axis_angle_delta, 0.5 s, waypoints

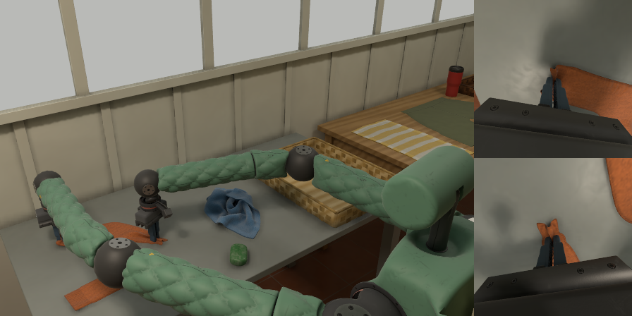R 850 300 14, 0 0 -100, -41 91 0, 4. L 1040 553 14, 0 0 -100, -15 -99 0, 4. Base. Camera -306 798 932, 72 -53 -46, -60 -80 -2

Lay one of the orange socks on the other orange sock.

right position: -5.3 0.0 5.0; rotation: -0.07 -0.09 0.99 1.5; gripper: 0.6
left position: -6.8 1.0 5.1; rotation: -0.22 -0.22 0.95 1.5; gripper: 0.4
base: 0.0 0.0 0.0
